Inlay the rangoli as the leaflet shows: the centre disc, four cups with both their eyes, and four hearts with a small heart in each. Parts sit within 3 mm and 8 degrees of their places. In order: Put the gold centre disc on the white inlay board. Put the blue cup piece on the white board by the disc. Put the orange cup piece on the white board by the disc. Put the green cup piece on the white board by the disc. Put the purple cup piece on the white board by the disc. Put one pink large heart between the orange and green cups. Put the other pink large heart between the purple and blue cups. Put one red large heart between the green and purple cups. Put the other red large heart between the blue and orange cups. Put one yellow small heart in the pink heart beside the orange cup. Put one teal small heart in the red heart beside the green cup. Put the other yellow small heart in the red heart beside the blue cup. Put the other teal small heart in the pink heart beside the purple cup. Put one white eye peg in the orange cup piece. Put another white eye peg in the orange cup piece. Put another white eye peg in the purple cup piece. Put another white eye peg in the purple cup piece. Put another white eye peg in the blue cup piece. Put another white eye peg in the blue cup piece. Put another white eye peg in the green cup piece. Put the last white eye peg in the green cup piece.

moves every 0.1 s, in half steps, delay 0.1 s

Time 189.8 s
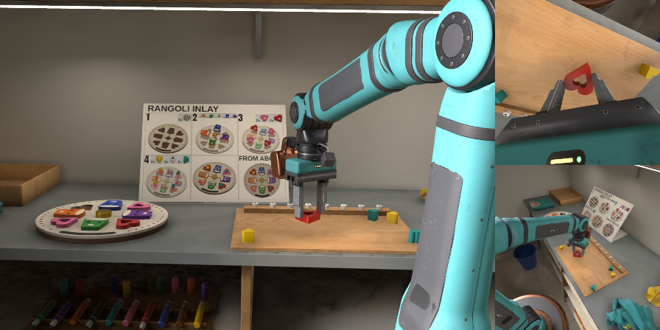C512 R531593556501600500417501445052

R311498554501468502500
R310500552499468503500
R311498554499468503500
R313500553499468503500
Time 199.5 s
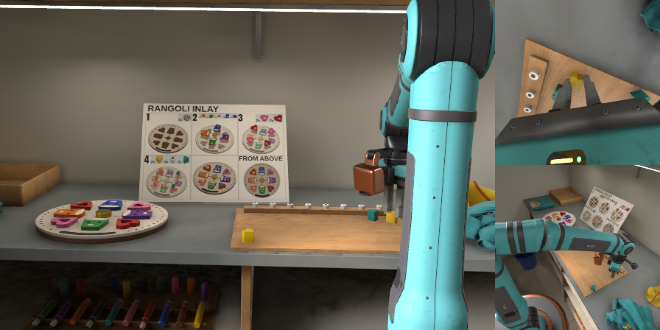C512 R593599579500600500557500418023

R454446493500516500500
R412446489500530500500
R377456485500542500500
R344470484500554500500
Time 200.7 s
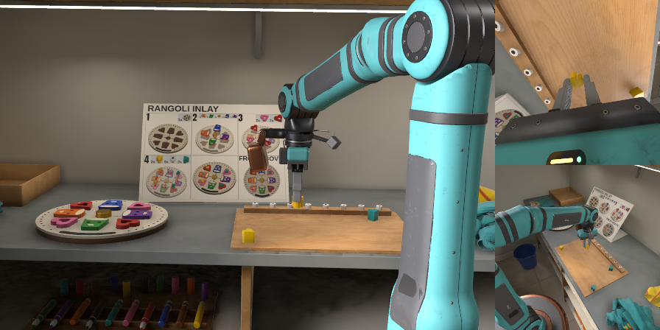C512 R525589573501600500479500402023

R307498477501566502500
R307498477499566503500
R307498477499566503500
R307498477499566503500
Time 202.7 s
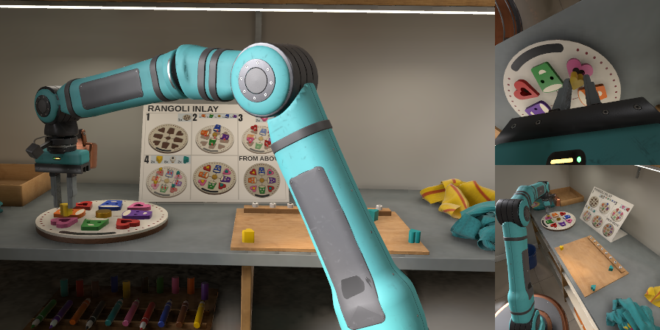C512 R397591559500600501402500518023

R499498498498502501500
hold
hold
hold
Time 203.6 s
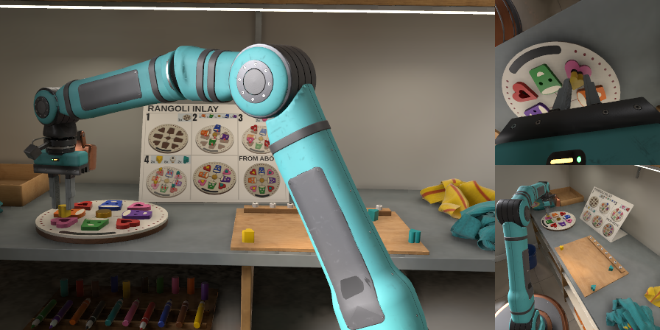C512 R397593559500600500402500518023

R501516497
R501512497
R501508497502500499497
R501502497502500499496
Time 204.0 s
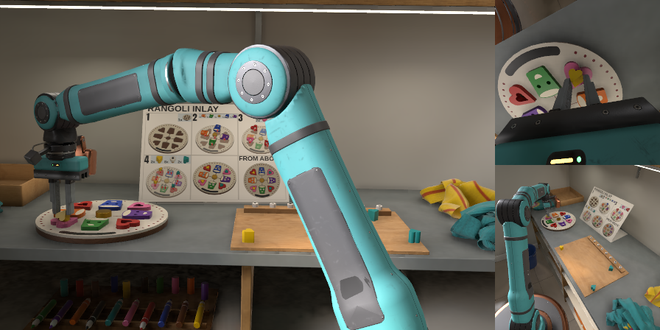C512 R397595559500600500402500518022

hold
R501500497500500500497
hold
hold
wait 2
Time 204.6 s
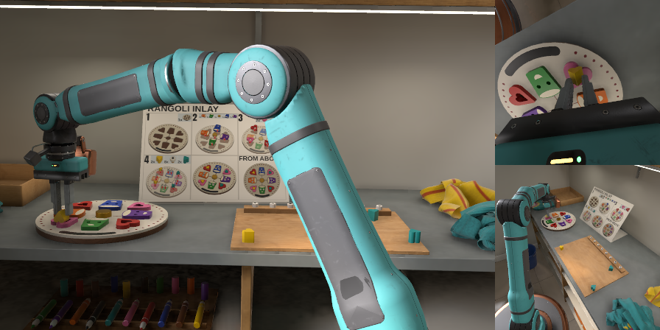C512 R397595559500600500402500519018

R502492499501500502533
R502486499
R502476499
R501470497
R501474497
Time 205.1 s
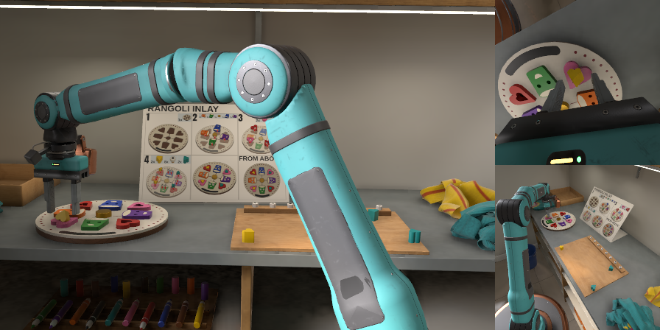C512 R397594559500600500402500518051

R501482497
hold
hold
hold
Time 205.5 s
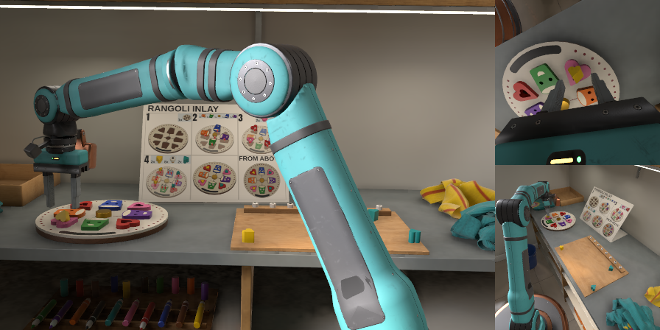C512 R397591559500600500402500519051

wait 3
R501496497504498500487
R501496497512498497500
R501496495525496495500
R501498495537496492500
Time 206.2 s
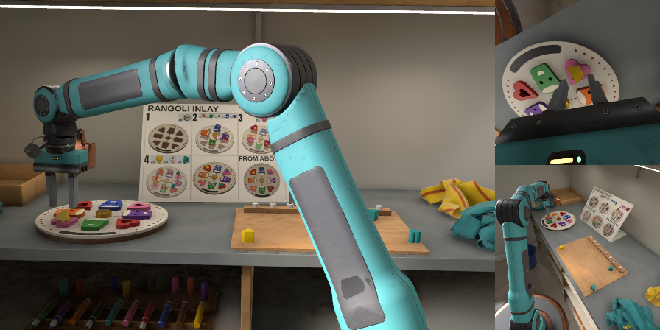C512 R397591559500600503402500518038

R500498493550494491500
R499496491559494490500
R500496493567494491500
R500496493569494491500
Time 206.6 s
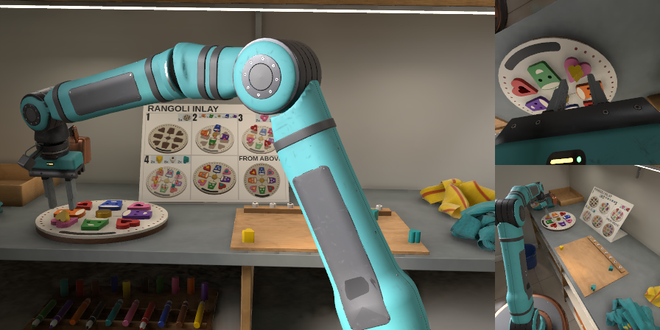C512 R397591558505596528401500515038

R500498493569494491500
R499496491569492491500
R499496491569492491500
R499496491568492492500
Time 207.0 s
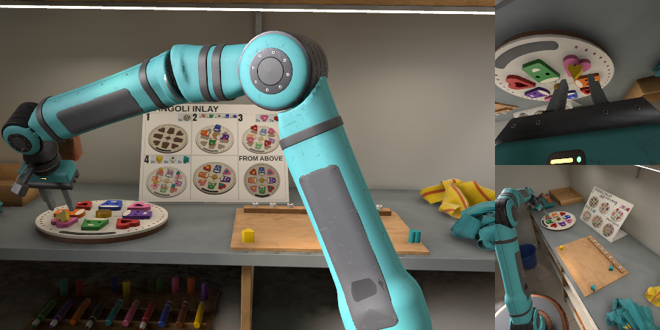C512 R397591558508579561401500512038

R499496491564492494500
R499498491558494496500
R499500494545494497500
R499504494531496498500
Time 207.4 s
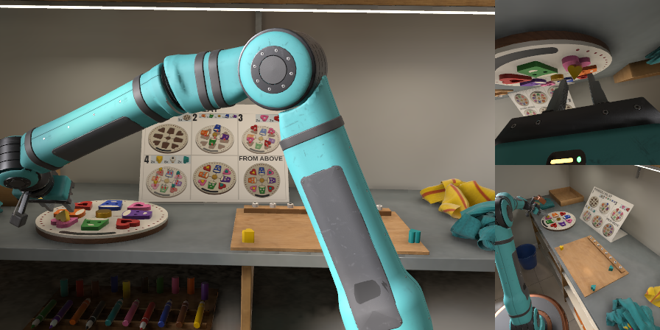C512 R397591557507557582400500509038

R499508498518498499500
R502510499
R502510499
R502506499
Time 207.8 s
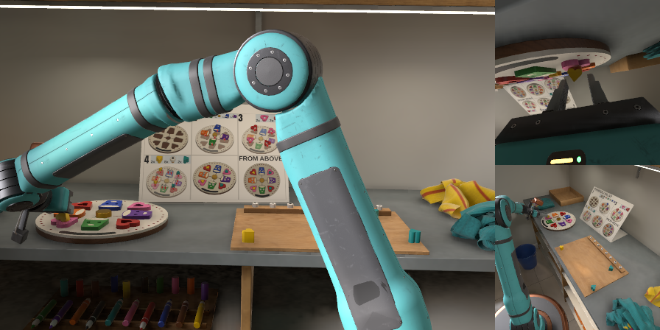C512 R397592556506545589400500507038

hold
hold
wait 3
R502504499
R502510499503502501500
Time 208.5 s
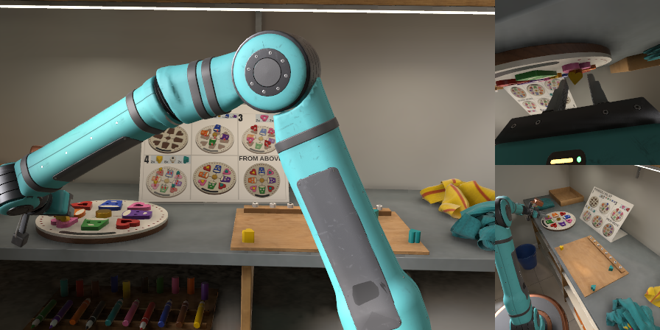C512 R397593556506545589400500507038

R502514499
R502512499
hold
R502502499500500500497
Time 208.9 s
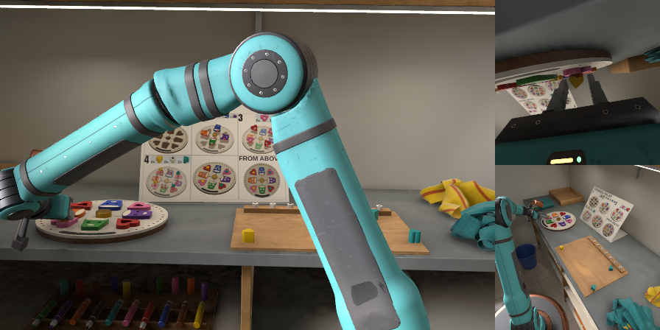C512 R397596557507544590400500508038

R502500499500500500496
hold
R501498497500500500497
R501496497
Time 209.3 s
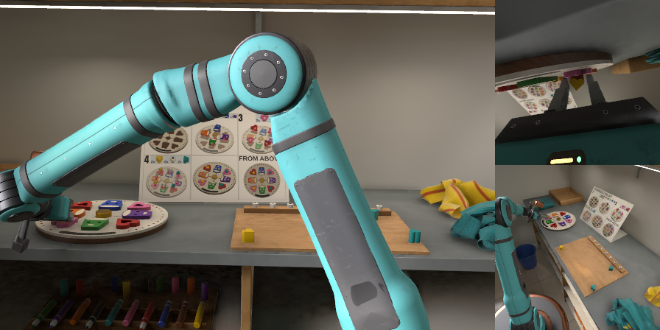C512 R397596557507544590400500508030

R501496497500500500497
hold
R502496499500500500497
hold
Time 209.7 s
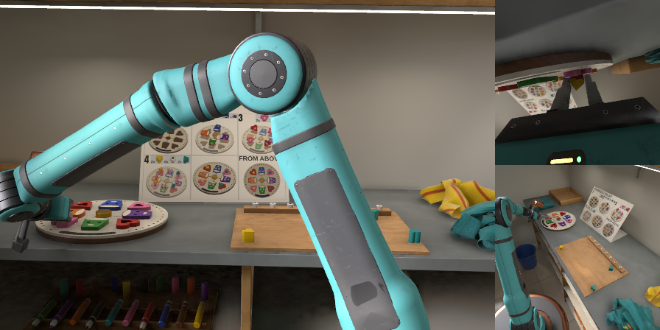C512 R397596556507544590400500508028

R502498499500500500497
R502496499
R501490497
R501480497500500500496
R501470497498500501509
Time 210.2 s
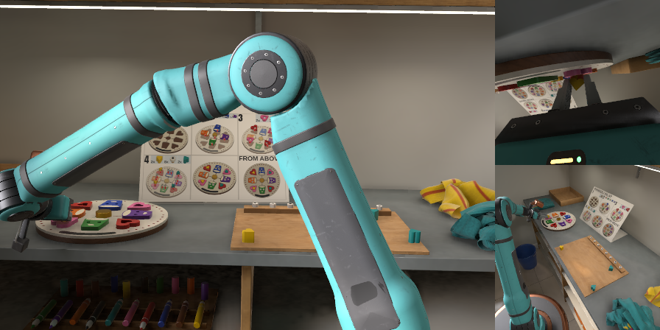C512 R397595557507544590400500508025

R502466499494502501500
R501470502485506502500
R501478502472510503500
R502486503456516505500
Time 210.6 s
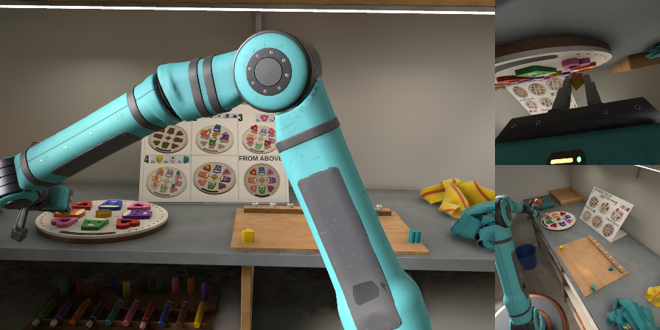C512 R397591557509550586401500510025

R502492503442522509500
R502494503435524513500
R501496502430526516500
R501496502430526519500
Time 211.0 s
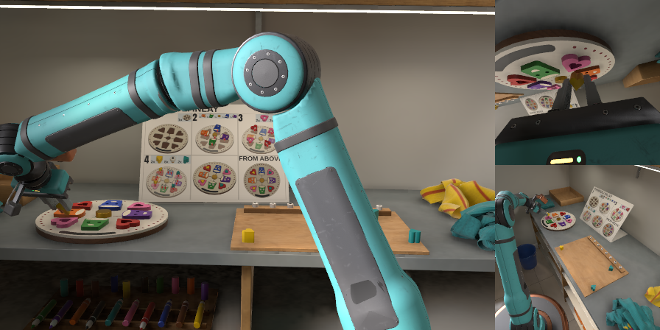C512 R397591558515574565403500522025

R501496502429526521500
R499496503428526524500
R500496504431528525500
R499496503436526526500
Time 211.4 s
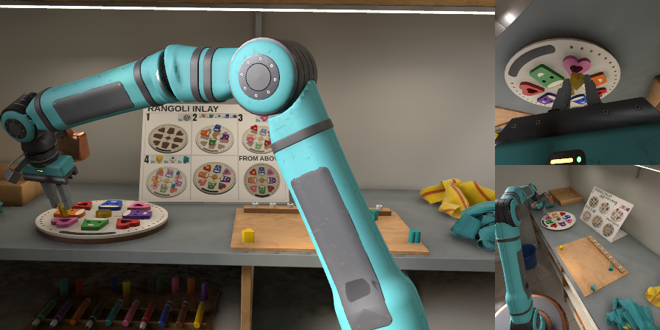C512 R397591558512593535406500534025

R501496502444522524500
R502496499457518521500
R503498501470512516500
R502502499
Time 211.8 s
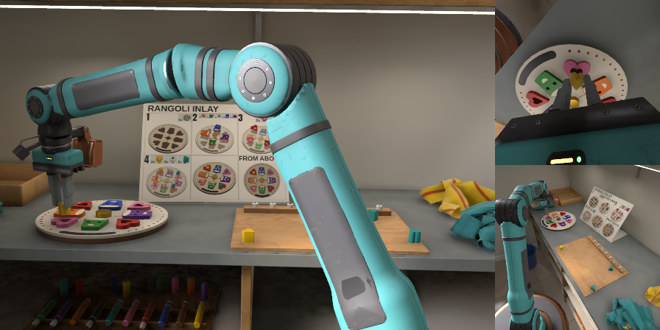C512 R397590559503600506411500546025

R502504499
R501504497497502502500
hold
hold
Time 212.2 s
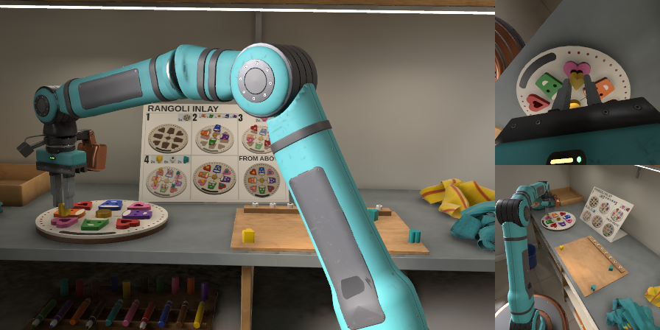C512 R397591559500600500412500548025

R502498499500500500500
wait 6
R501502497
R500508496
R500512496
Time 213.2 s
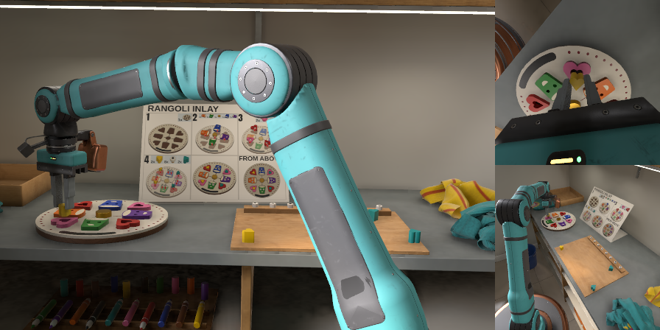C512 R397591559500600500412500548025

R501514497
R501514497
R502514499
R501510497
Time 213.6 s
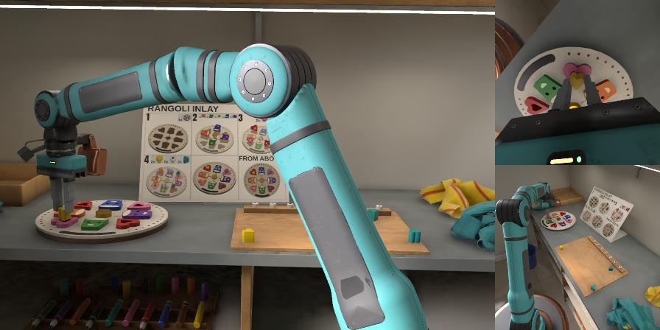C512 R397594559500600500412500547025

hold
hold
hold
hold
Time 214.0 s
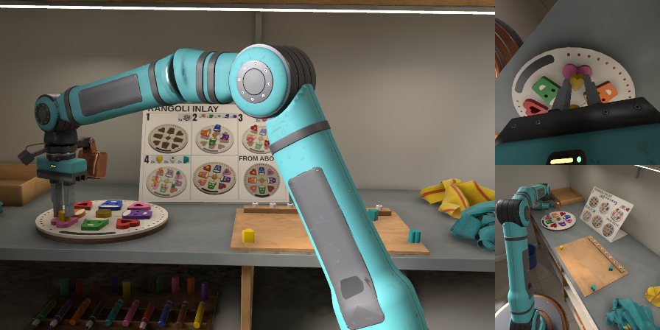C512 R397596559500600500412500548025

R502502499
R502506499
R502512499
R501512497
hold
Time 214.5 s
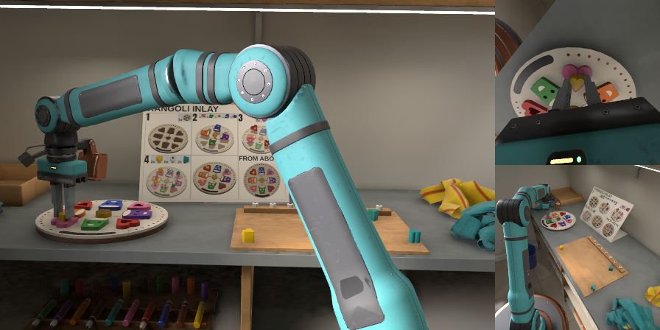C512 R397597559500600500412500548025

R501504497500500500510
R501500497500500500508
hold
hold
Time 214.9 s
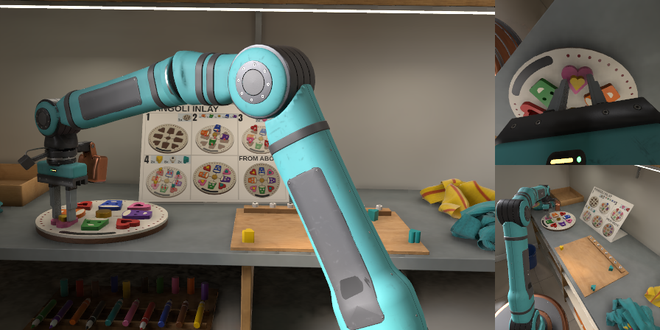C512 R397598559500600500412500548035

R501496497
R501488497
R501480497
R505470497
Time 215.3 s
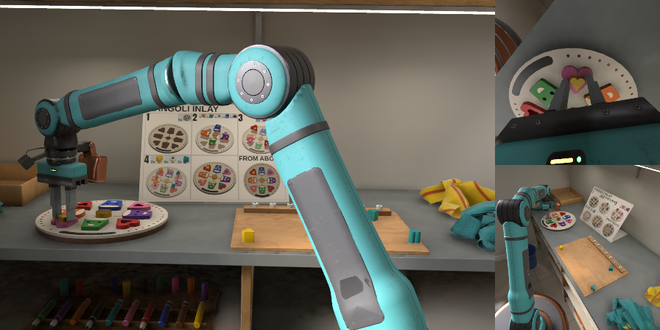C512 R397598559500600500412500548033

R514466496
R537470496
R568478492
R609488491
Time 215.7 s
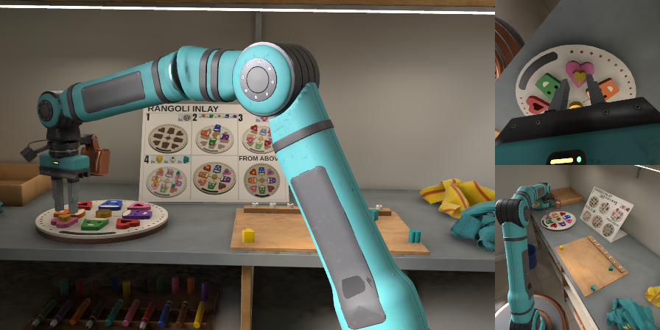C512 R401593559500600500412500548033

R643492487
R670494485
R682496485
R687496482
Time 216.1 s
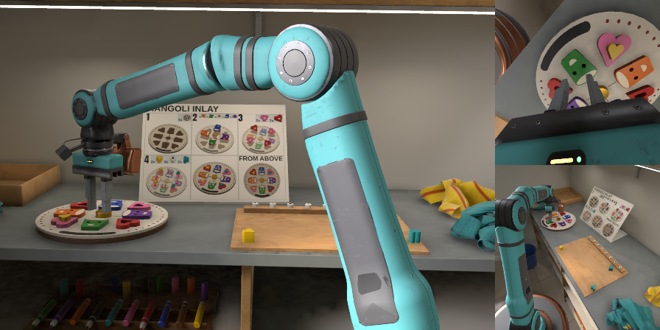C512 R421592557499600500412500547033

R688498484
R690496483
R690498483
R690498483
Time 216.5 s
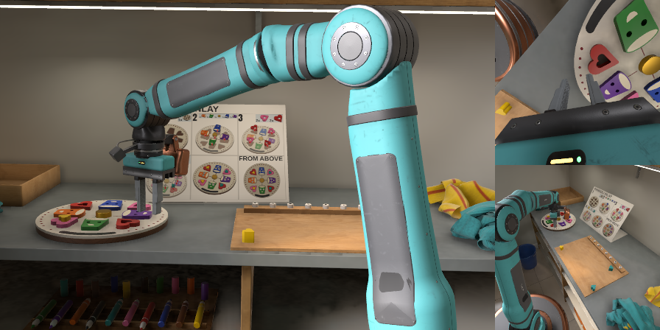C512 R454592555499600500412499548033

R690498483
R690496483
R690496483
R690496483
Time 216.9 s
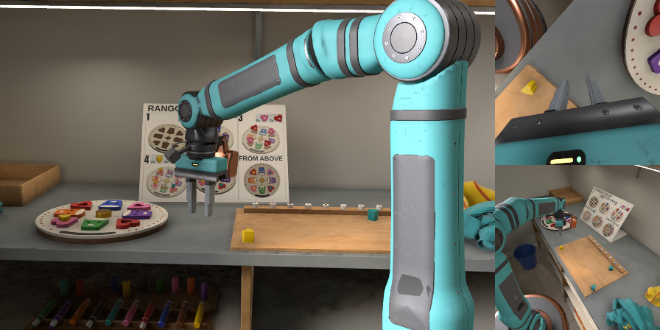C512 R483592552499600500412499548033

R691498484
R691498484
R691498484
R691496484
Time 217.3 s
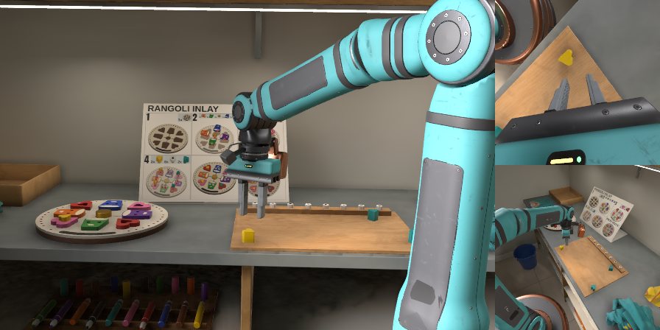C512 R513593550499600499412499548033

R691496484
R691496484
R690496483
R688496484
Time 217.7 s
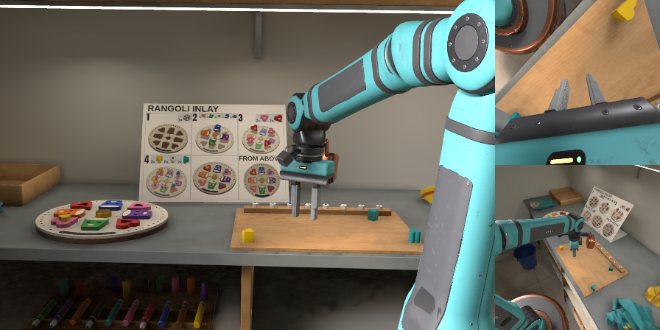C512 R542592548498600500412499548033

R686498485
R685498486
R682500485
R673502486
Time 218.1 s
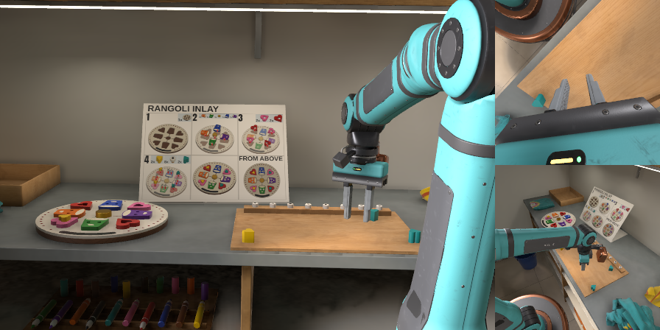C512 R567593546498600500412499548033

R660504487
R628504489
R595502492
R558500496
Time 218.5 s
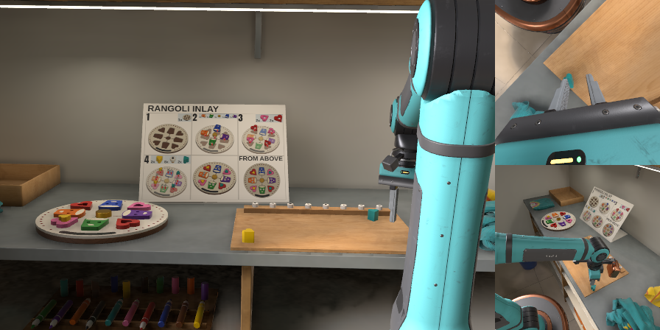C512 R590594544498600500412499548033

hold
R512496500501500497500
hold
hold
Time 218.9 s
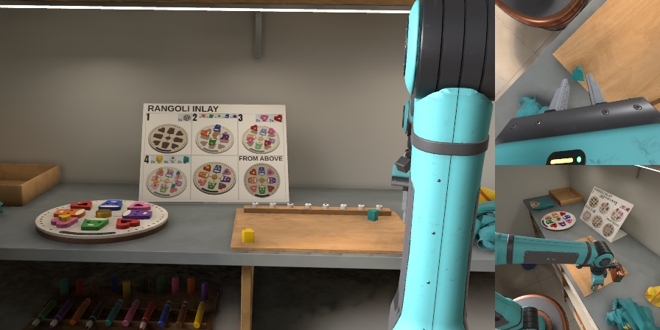C512 R596594544500600500412500548033

R499498498
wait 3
R499508498
R499516498500498500500
R499526498
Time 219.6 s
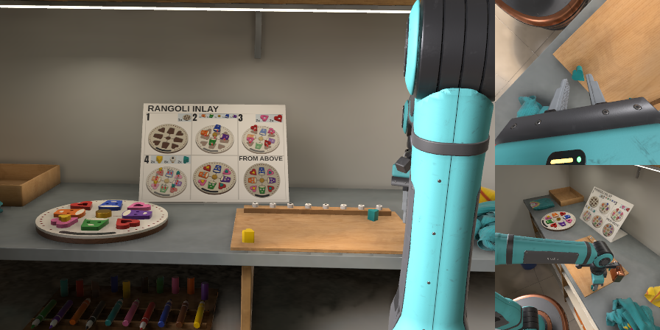C512 R595594544500600500412500548033

R500528500
R499526498
R499518498500500500497
R499510498500500500496
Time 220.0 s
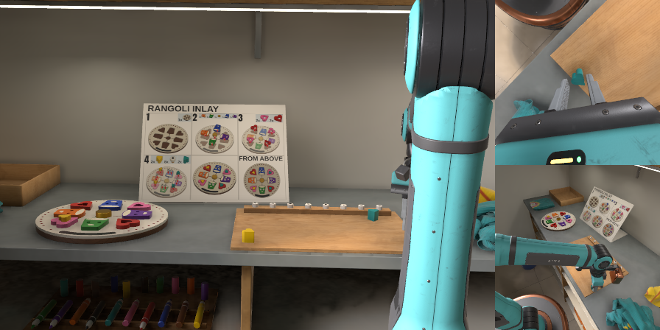C512 R595599544500600500412500547030

hold
R502500499500500500497
hold
R499498498500500500497
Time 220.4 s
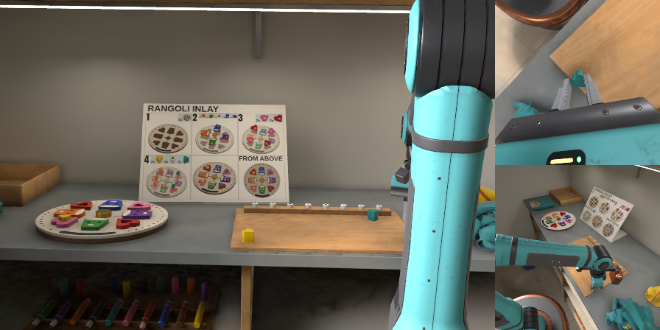C512 R595600544500600500412500547026

R499498498
R499498498502500499497
hold
hold
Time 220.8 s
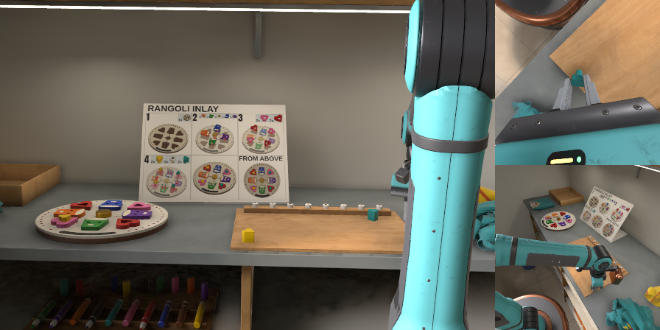C512 R596600544500600500412500547023

R499496498500500500496
R499488498500500500509
R495474499
R477458500500498500500
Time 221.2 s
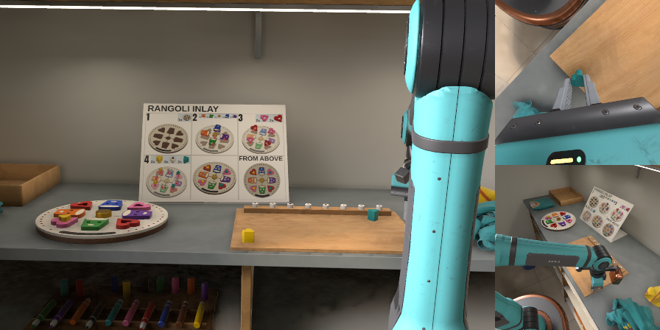C512 R595599544500600500412500547023

R453446503500496500500
R415446506500490500500
R380454509500486500500
R349470513501482502500
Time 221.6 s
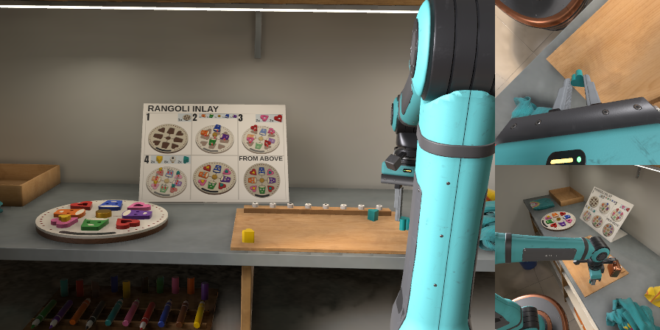C512 R585591545501600500410501543023

R333484513499482503500
R323492515499480503500
R315496514499480503500
R313498514499480503500
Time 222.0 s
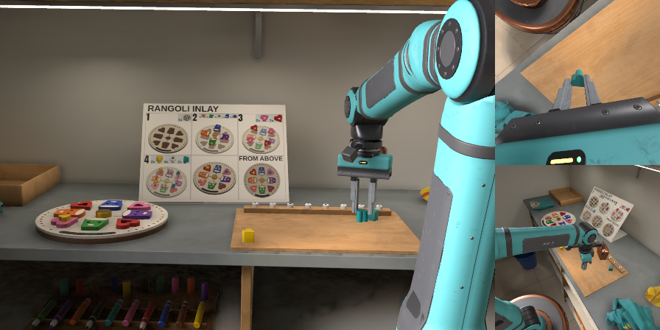C512 R559589548501600500406501534023

R310500513499480503500
R310500513499478503500
R311500515499478503500
R311500515499478503500
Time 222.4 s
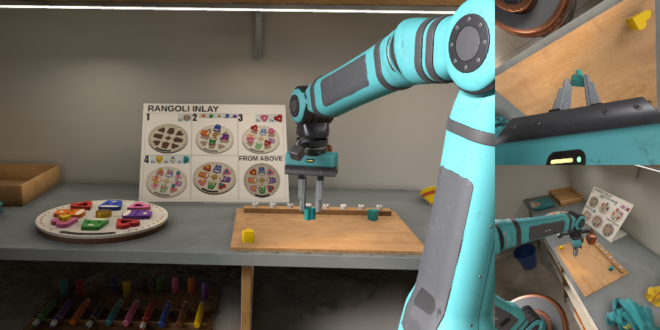C512 R534589550501600500403501524023

R311498515500480504500
R310500513499480503500
R310500513499480503500
R311500515499480503500
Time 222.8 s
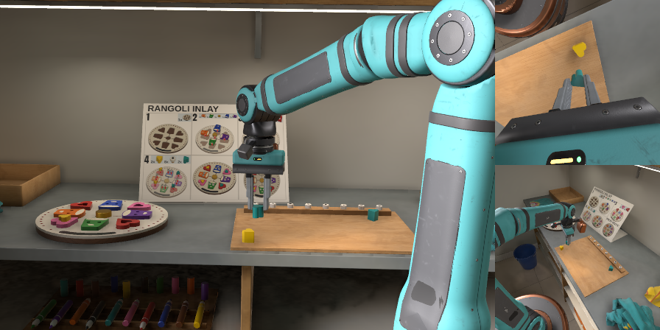C512 R505589552501600500401501513023

R311500515499478503500
R311498515499478503500
R311500515501478502500
R311502515501480502500
